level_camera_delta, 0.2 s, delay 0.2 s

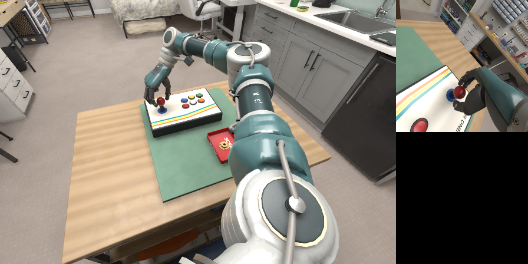R -150 440 577, 0 100 1, -78 0 -63, 41, tips 15 19 124, 24 74 126, 6 75 125, -10 40 66, -22 39 60. Head -56 47. Camera 557, 0 74 68, 100 0 0

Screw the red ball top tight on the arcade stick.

R499499499500453500500t501499500m500500500r500500500l500500500
